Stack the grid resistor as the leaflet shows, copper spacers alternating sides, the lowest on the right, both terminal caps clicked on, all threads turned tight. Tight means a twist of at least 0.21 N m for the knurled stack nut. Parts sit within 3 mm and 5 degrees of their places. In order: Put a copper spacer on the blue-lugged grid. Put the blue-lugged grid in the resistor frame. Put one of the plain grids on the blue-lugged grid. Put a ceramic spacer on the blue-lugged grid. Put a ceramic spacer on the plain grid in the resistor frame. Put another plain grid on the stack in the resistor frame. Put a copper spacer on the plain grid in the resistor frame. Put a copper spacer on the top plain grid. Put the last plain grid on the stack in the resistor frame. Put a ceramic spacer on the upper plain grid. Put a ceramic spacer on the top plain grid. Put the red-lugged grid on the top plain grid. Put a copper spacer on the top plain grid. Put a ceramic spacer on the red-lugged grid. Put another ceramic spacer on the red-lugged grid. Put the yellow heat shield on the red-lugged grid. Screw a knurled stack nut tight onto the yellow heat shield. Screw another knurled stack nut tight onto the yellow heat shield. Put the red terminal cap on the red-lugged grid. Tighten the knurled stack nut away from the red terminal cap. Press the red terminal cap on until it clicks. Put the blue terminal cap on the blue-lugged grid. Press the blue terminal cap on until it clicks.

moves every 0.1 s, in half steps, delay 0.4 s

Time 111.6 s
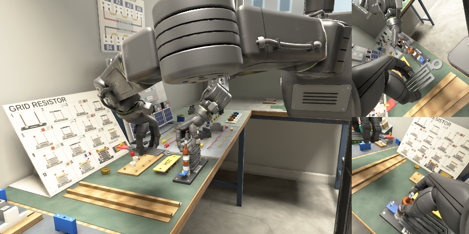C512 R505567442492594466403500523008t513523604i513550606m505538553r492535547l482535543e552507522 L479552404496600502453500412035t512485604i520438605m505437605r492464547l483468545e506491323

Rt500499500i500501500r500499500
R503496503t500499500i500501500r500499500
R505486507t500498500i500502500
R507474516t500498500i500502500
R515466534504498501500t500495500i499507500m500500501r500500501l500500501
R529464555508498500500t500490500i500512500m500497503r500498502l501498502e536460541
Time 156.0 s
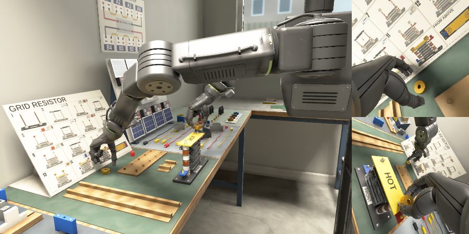C512 R517554469496599511401498488021t514521604i519554605m505555605r492536547l482535543e567488535 L436580453500600500592500461058t513496605i519426606m506426606r492466555l482468550e491501385

hold
hold
R502498500
hold
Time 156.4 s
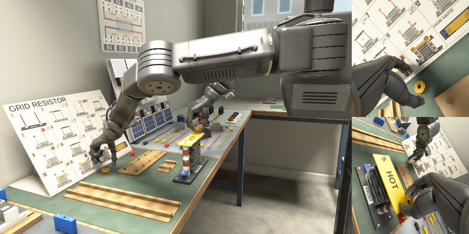C512 R517556468496599511401498489021t514521604i519554605m505555605r492536547l482535543e566490535 L436580453500600500592500461058t513496605i519426606m506426606r492466555l482468550e491501385

hold
hold
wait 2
Rt499500500i500504500m500504500l501500500
Rt500501500m501504499
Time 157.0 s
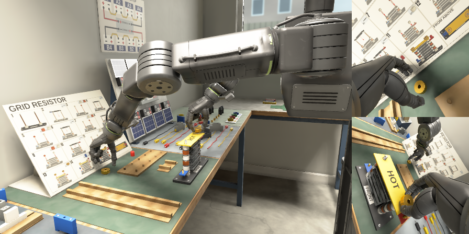C512 R517557468496599511401498488021t513521604i519554605m505555605r492536547l482535543e566490534 L436580453500600500592500461058t513496605i519426606m506426606r492466555l482468550e491501385

Rt500501500i499504500
Rt500501500i499504500m501504500
Ri500505500m500506501
Ri501505500m500506501
Ri501505500m500505500
Ri501505500
Rm500502500
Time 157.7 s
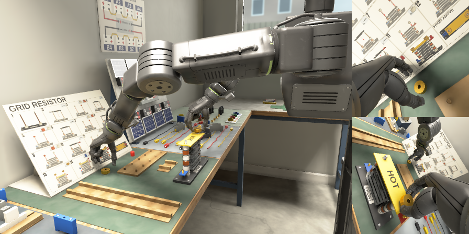C512 R517557468496599511401498489027t514520605i519559605m506560604r492536547l483535543e566490535 L436580453500600500592500461058t513496605i519426606m506426606r492466555l482468550e491501385

hold
hold
R491498484487494495500
R482498471477486491500
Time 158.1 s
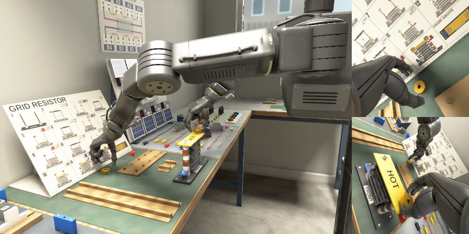C512 R517557468496599511401498489033t514519605i520564605m506566605r492536547l483535543e566490535 L436580453500600500592500461058t513496605i519426606m506426606r492466555l482468550e491501385

R465496472477480493500
R457496482486478497500
R456498505494478501500
R464498525498478502500
R483500539500478500500
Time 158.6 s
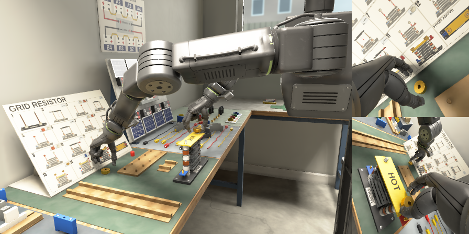C512 R516557467498600506401499486037t513517605i520567605m506567605r492536547l483535543e567490535 L436580453500600500592500461058t513496605i519426606m506426606r492466555l482468550e491501385

R506500546500478500500
R531502535500476500500e548484525
R549502519500476500500e544490522
R553502491500478500500e524496511
